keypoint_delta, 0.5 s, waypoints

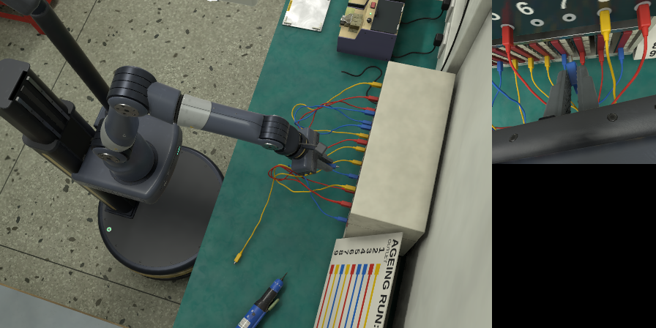R 75 1250 483, 60 80 -8, -13 0 -99, 11. Base. Camera 2248, -11 92 37, 99 11 0

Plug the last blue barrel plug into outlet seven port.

R546514505498499465494499488 B500500500
